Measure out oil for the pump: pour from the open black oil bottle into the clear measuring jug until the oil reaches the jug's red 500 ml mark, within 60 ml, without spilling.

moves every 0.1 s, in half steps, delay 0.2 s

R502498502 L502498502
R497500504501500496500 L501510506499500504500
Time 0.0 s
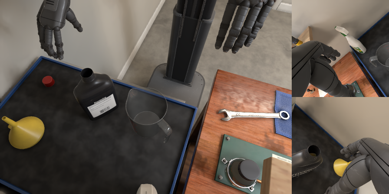C561 R448588342500600500463500407081t513490603i518589604m503590605r489590602l476588586e429549435 L534560323500600500537500593080t513510603i518411604m503411605r489410602l476412586e614520372

R491504502502502490500 L500528510500498512500
R483512503501504482500 L499556514500496522500
R475518503503506472500 L499582516500496533500
R471524505504506466500 L499602518505496540500e550554481
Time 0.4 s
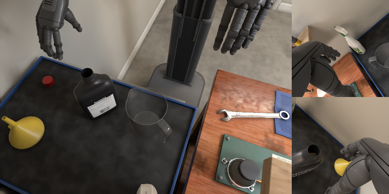C561 R447589342505600501463503407081t513490603i518589604m503590605r489590602l476588586e429550436 L533564324495600500536502593080t513510603i518411604m503411605r489410602l476412586e617522371

R468526506505506464500 L497612516508498544500e549564479
R468528506505506462500 L497612514512500545500e547572478
R468528508505508462500 L497612514512500545500e543580478
R470528509505508462500 L499608518514498543500
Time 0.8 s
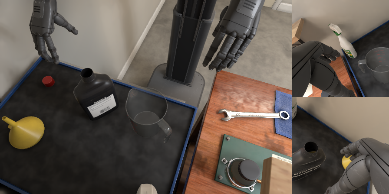C561 R442593343524597503461513409081t513490603i518589604m503590605r489590602l476588586e427554438 L532581326472596502533507594080t513510603i518411604m503410605r489410602l476412586e625531368

R472530509507508463500 L496602524514498543500
R474532509505506464500 L491598535514496543500
R478534510505506462500 L485590546512492543500
R479536512505508462500 L477582559508488542500
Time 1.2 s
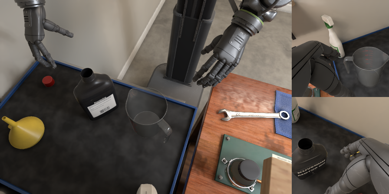C561 R438598344545589505461525411081t513490603i518589604m503590605r489590602l476588586e426559438 L530599329449586509530508595080t513510603i518411604m503410605r489410602l476412586e631546365

R483538513505508462500 L464574571504484542500
R485540515507508463500 L452564580500480541500
R489542516505506464500 L439554586497476538500e447610470
R490544519505506462500 L429546582493472537500
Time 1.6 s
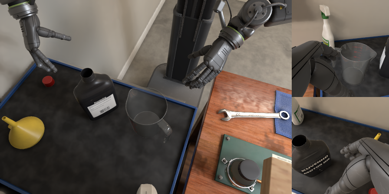C561 R435604345563577506464536414081t513490603i518589604m503590605r489590602l476588586e425565439 L524612340431572507520510597080t513510603i518411604m503410605r489410602l476412586e632565362

R492544519505506462500 L423540573491470535500e397622474
R494546519507508463500 L419538560492466533500e390640489
R498548520507508463500 L420536546494464529500e386650509
R502550521507508465500 L419538531497462528500e388656532
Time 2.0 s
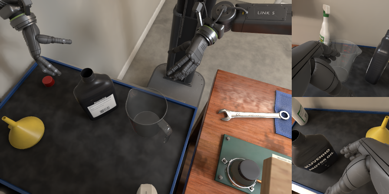C561 R434611348579562505470546416081t513490603i518589604m503590605r489590602l476588586e425571439 L511619351418557492502516599080t513510603i518411604m503410605r489410602l476412586e618584357

R506550522505506462500 L417540519499462526500e396674568
R506550523505506462500 L416544500501460525500e401668591
R508552524505508462500 L418548482506460523500e400642599
R508546522506506467500 L419550464510460522500e396610598
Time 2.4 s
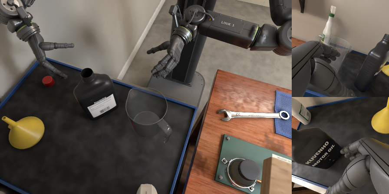C561 R434619351590543504478554419081t513490603i518589604m503590605r489590602l476588586e426578439 L497624355414544474478515596080t513510603i518411604m503410605r489410602l476412586e600611365

R509538518505506472500 L418548452512462521500e392586598
R508524512503504482500 L426544449513466517500e397564592
R505512507 L440538454512472514500e408540576
L459526468508482510500e435522553
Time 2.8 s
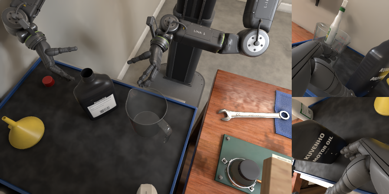C561 R435625354596527502484560421081t513490603i518589604m503590605r489590602l476588586e427584440 L483632347417536458456505590080t513510603i518411604m503410605r489410602l476412586e583628381

hold
hold
hold
L502498498500500500500
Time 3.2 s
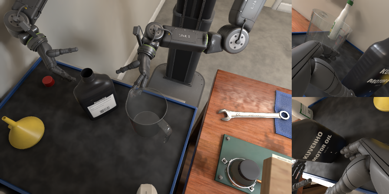C561 R435626354597526501485560422081t513490603i518589604m503590605r489590602l476588586e427585440 L478635343419534452449500586080t513510603i518411604m503410605r489410602l476412586e575631388

hold
hold
hold
R506496503
R507496503 L504496501
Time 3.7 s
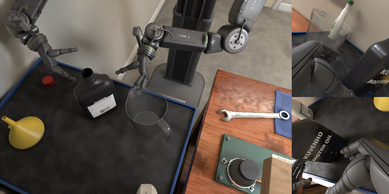C561 R435626354597526501485560422081t513490603i518589604m503590605r489590602l476588586e427585440 L477635343419534452449500586080t513510603i518411604m503410605r489410602l476412586e575631388

hold
hold
hold
L489500492t500498501i500502501m500503500r500503500l500502501e482498507
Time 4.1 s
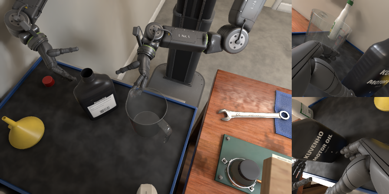C561 R436626355597526501485560422081t513490603i518589604m503590605r489590602l476588586e426584440 L478635343419534452449500586080t513510603i518411604m503410605r489410602l476412586e575631388

L471502480t500497501m500501500r500505500l500504502e464490505
L446506463t500486503i500507502m500504500l500503502e441468489
L430508452500498500500t500497501i500503501e424444469
L427508447t500489502i500505501e419434464
L434508451t500504499i500500499e424434473
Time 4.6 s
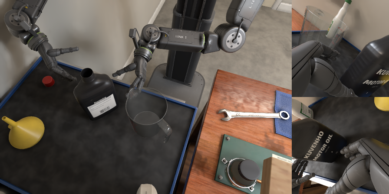C561 R436626355597526501485560422081t513490603i518589604m503590605r489590602l476588586e427584440 L472636339419534452449500586076t513503605i518416606m503413605r490415602l476415588e568627387

L450504462t500496500i500501500m500502500e436444484
L464500473t500506498i500498499m500501500e449454492
L481498484t500504499e468470496
hold
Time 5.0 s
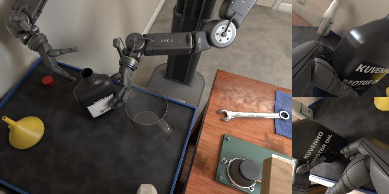C561 R436626354597526501485560422081t513490603i518589604m503590605r489590602l476588586e426584440 L461638331420534451448500586071t513501606i518417606m503416605r490415602l476416588e557617383

Li500499500
hold
hold
hold
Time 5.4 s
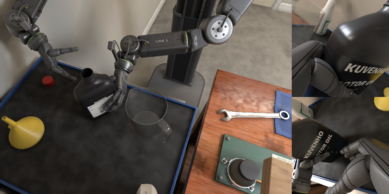C561 R436626355597526501485560422081t513490603i518589604m503590605r489590602l476588586e426584440 L459638329419534452448500586077t513506604i518416605m503416605r490415602l476416588e555616383

Li500503500m500503500r500503500l500502501
Li500509500m500509500r500508500l500507503
Li500512500m500512500r500512500l501510504
Li500511500m500512500r500512500l501509503
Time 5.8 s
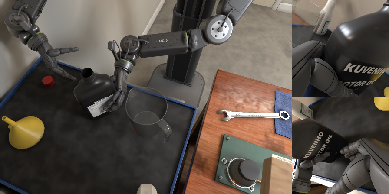C561 R436626355597526501485560422081t513490603i518589604m503590605r489590602l476588586e426584440 L459638329420534452448500586073t513506604i518420606m503419605r490418602l476418589e555616383

Li500511500m500512500r500512500l500510501
Li500512500m500512500r500512500l500512500
Lt500491502i500502500m500500499r500501500l500504500
Lt501476502i500505499m500500499r500501500
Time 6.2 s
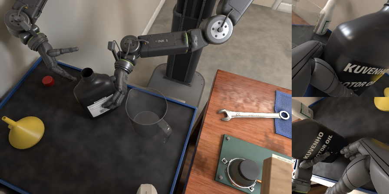C561 R436626354597526501485560422081t513490603i518589604m503590605r489590602l476588586e426584440 L459638329420534451448500586061t513506604i518432606m503432606r490432602l477432592e555616383

Lt502463499i499510498m500503498r500503499
Lt502467497i499516497m500508498r500506499l500502500
L504494499t501470496i499519497m500511498
L504476499l500503500e498486487
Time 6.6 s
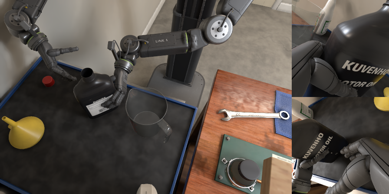C561 R436626355597526501485560422081t513490603i518589604m503590605r489590602l476588586e426584440 L458638329420534452449500586051t514495606i517431605m503431605r489431602l477431592e555616383

L502450498t500471496r501506499l500503500e501472474
L500412500t501470496r501506499l501504500e500450455
L498380502t503469496i501516497e498432445
L499360504e496422444
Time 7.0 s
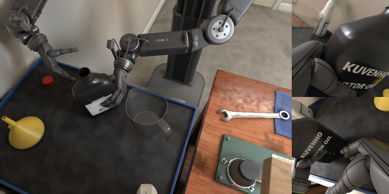C561 R436626354597526501485560422081t513490603i518589604m503590605r489590602l476588586e426584440 L458632328420535451448500586051t511497605i516434605m503433605r489433602l476432592e556612379

L500354502e494414448
L502352498e495410452
L511358494496502497500t505468497m501508499l500504500
L538374481492502490500e518482479
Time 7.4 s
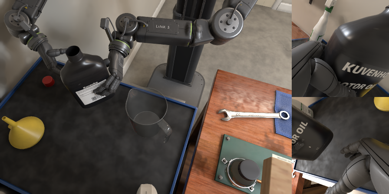C561 R436626354597526501485560422081t513490603i518589604m503590605r489590602l476588586e426584441 L458610328420535452448500586051t511497605i517434605m503433605r489433602l477433592e556599370

L571396469487504481500e538536495
L600416454482504474500e557562499
L616430447479504472500e569550491
L621434444477504471500e580524476
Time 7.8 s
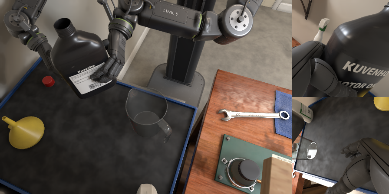C561 R436626354597526501485560422081t513490603i518589604m503590605r489590602l476588586e426584441 L466592324422540452451509587051t512497605i517434605m503434605r489434602l476434592e561600367

L620440445477506469500e588500466
L620452447477506469500e601488462
L620472447478506467500e611484464
L620498445478506467500e619490474
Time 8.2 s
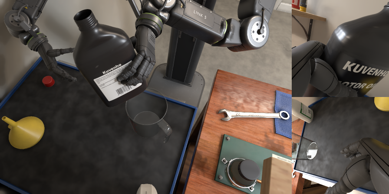C561 R436626354597526501485560422081t513490603i518589604m503590605r489590602l476588586e426584441 L485583314428547449457528586051t513497605i517434605m503434605r489434602l476434592e575602362

L620520445478506467500e623494485
L620534445478506467500e625496495
L620540447478506467500e621496505
L618546449480504468500e616494512
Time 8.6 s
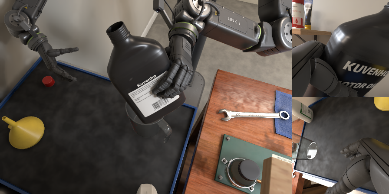C561 R436626354597526501485560422081t513490603i518589604m503590605r489590602l476588586e426584441 L505585305436553445467546582051t513498605i517434605m503434605r489434602l476434592e596601359

L609556453478504467500t502468496m500507498e605496518
L587578461478504467500e579508523
L562598473478502467500e552520524
L538598485481500472500e526526521
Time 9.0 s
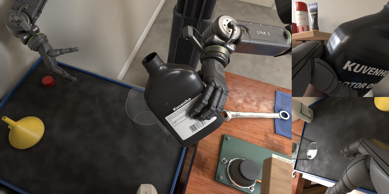C561 R436626354597526501485560422081t513490603i518589604m503590605r489590602l476588586e426584441 L523595296445557439480561576051t513498605i517434605m503434605r490434602l477434592e614601362

L522582492486500479500
L511548498490500488500
hold
hold
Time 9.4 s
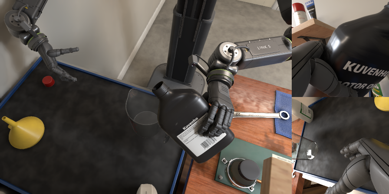C561 R436626354597526501485560422081t513490603i518589604m503590605r489590602l476588586e426584441 L528610293452558434489570570051t513498605i517435605m503434605r490434602l477434592e618605365

hold
Lt501467496i500514497r500504500l501501500
hold
hold
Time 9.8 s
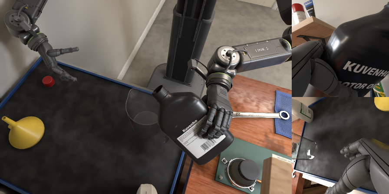C561 R436626354597526501485560422081t513490603i518589604m503590605r489590602l476588586e426584441 L528611293453558434490571570051t513498605i517435605m503434605r490434602l477434592e618605365

hold
L503494507m501506499r500505499l500503500
hold
L503494507
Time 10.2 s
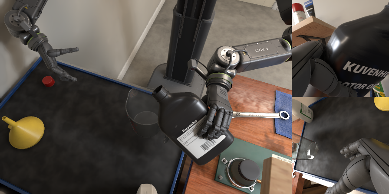C561 R436626354597526501485560422081t513490603i518589604m503590605r489590602l476588586e426584441 L528611293453558434490571570051t512498605i517435605m503434605r489434602l477434592e618605365

hold
Lt501467496l500501500
hold
hold
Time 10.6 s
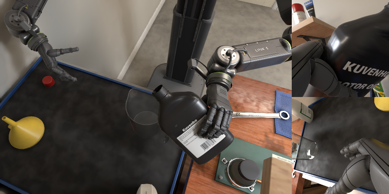C561 R436626354597526501485560422081t513490603i518589604m503590605r489590602l476588586e426584441 L528611293453558434490571570051t512498605i517435605m503435605r489435602l477434592e618605365

L506492501492500490500
L511492498485500481500
L513490496481500474500
L513488496479500472500
